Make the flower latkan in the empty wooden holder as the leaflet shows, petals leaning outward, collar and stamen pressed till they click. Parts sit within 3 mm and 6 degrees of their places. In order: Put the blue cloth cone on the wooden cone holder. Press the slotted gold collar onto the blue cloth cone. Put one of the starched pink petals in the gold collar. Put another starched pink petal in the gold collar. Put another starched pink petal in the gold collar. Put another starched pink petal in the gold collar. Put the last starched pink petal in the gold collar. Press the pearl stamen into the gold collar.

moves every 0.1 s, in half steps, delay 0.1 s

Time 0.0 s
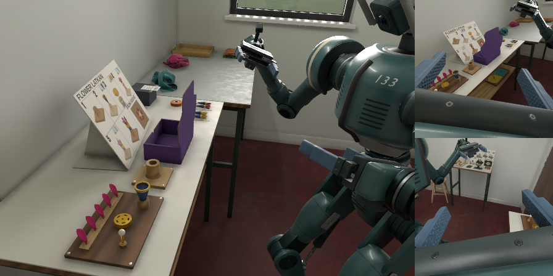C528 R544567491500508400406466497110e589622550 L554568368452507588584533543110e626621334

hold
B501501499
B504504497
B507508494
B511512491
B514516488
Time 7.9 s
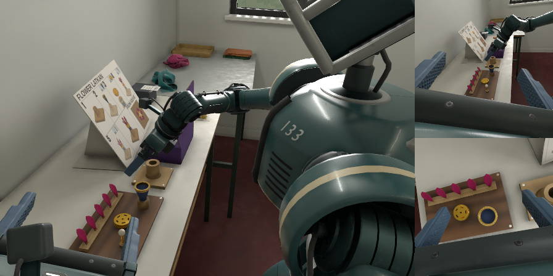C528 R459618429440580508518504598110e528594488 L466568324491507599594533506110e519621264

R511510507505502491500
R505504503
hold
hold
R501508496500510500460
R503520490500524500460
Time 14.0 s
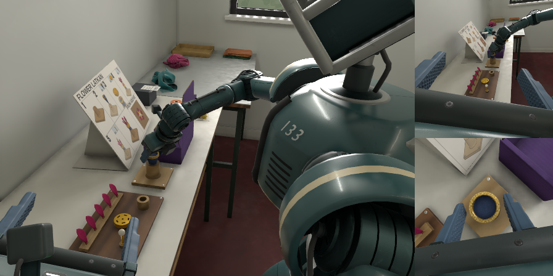C528 R461636466458583537567500574058e539584496 L466568324491507599594533506110e519621264

R504446485500494500500
R497450464500478500500
R486478431500456498500
R481500408500438500500
R480508396500430500500
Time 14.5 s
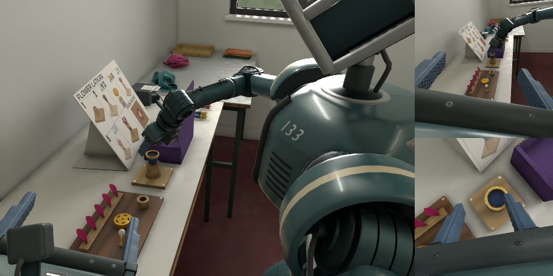C528 R460626457452583529552500585061e538581496 L466568324491507599594533506110e519621264

R479512394500428500500
R479512394498428500500
R485518403498438500500
R488526413498452500500
R490536425500466500500
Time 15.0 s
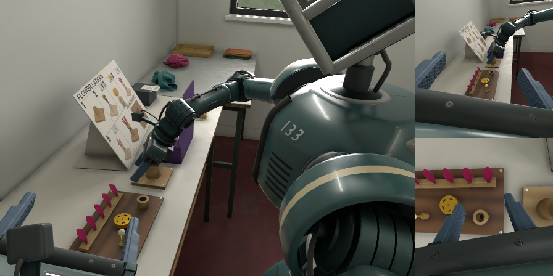C528 R456629428443582494490500599061e531585493 L466568324491507599594533506110e519621264

R489544435500478500500
R490546445500488500500
R494544456
R495536466
R497522480
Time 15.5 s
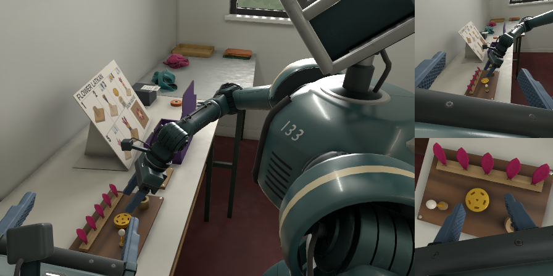C528 R454640411445582484471500596061e522593485 L466568324491507599594533506110e519621264

R499512490
hold
hold
hold
hold
R498512500
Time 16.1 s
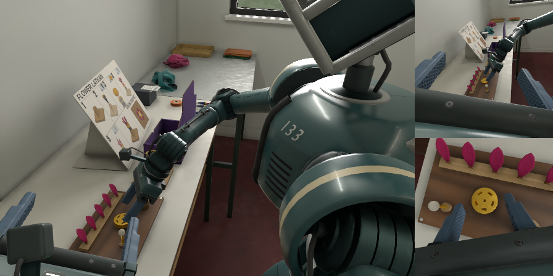C528 R453643408445582484471500596061e521595483 L466568324491507599594533506110e519621264

R496524499
R492532497
R489532495
R489526495
R492516497
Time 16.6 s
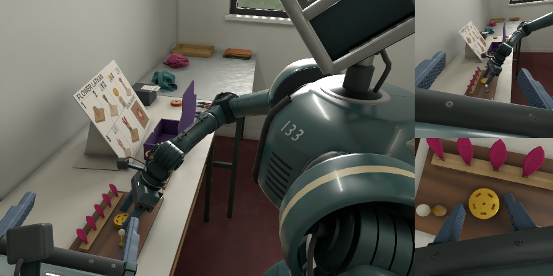C528 R451650407445582484471500596061e520598481 L466568324491507599594533506110e519621264

R496508501
hold
R500500500
hold
R500500500500500500460
R500500500500500500460
R500500500500500500460
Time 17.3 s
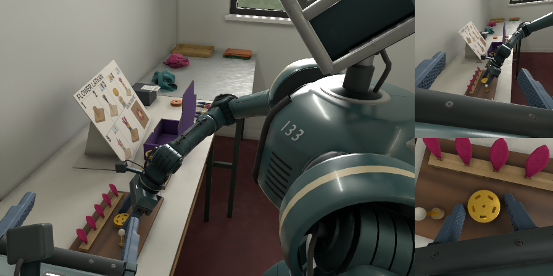C528 R450652407445582484472500596058e520599480 L466568324491507599594533506110e519621264

R500500500500500500460
R500500500500500500490
R500500500500500500490
R500500500500500500490
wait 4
R500488500
R500474500
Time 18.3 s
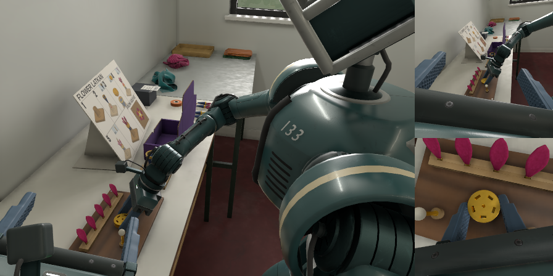C528 R450652407445582484472500596045e520599480 L466568324491507599594533506110e519621264

R500452500
R501436506500504500500
R506434525500518500500
R512442547500532500500
R519452568500546502500
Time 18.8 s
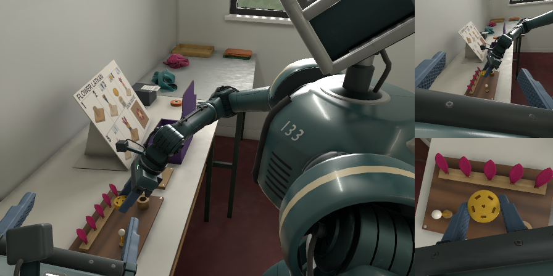C528 R451637411444582489480500598045e519594482 L466568324491507599594533506110e519621264

R524460588500560502500
R527468595500564500500
R530474599502564500500
R531484593502560500500
R530492585502554500500
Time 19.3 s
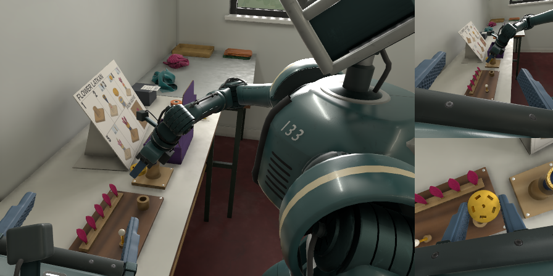C528 R458627436446582520535500594045e526589489 L466568324491507599594533506110e519621264

R527500581502548500500
R527506577500544500500
R523508565500538500500
R519506552502530500500
R513504535502520500500
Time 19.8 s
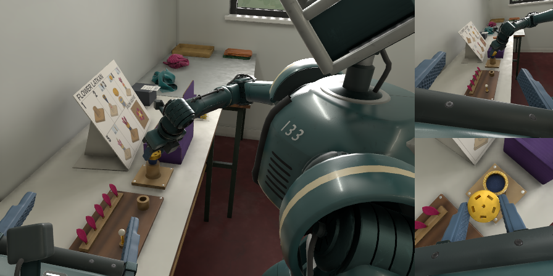C528 R465628456459582540570500571045e534587493 L466568324491507599594533506110e519621264

R507502521500512500500
R503502510
hold
hold
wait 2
R495500507
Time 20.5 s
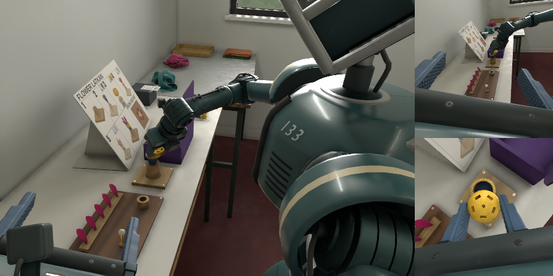C528 R466629460463582543576500565045e536587494 L466568324491507599594533506110e519621264

R488502514
R485504520
R483504523
R486504518
R491506511500502502500
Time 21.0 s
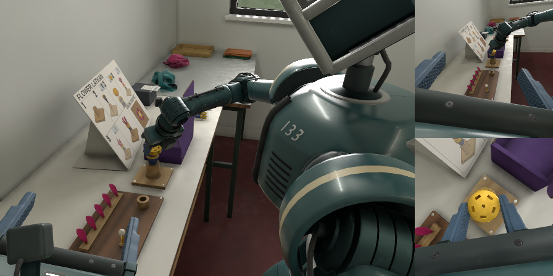C528 R463630464463582543576500566045e536586494 L466568324491507599594533506110e519621264

R497510505
R498512500500500500500
R500512500
R500510500
R500506500
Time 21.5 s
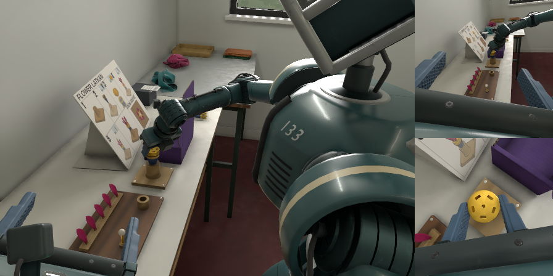C528 R461632466463582543576500565045e536587494 L466568324491507599594533506110e519621264

hold
hold
R500506500
R500510500
R500516500
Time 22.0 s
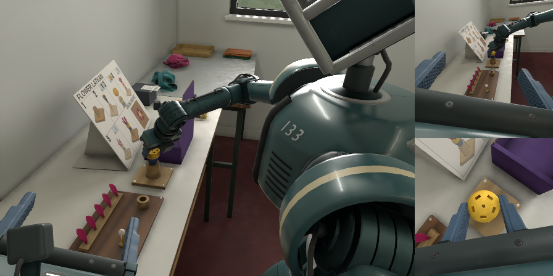C528 R461633466462582544576500565045e536587494 L466568324491507599594533506110e519621264

R500520500
R500524502
R500528502
hold
R502526500
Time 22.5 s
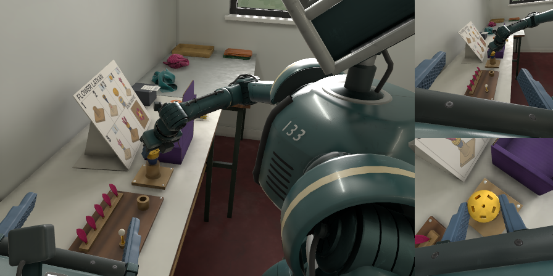C528 R461633466461581545576501565045e536587494 L466568323491507599594533506110e519621264

R502520500
R502512500
R502506500
R502502498
R502502498
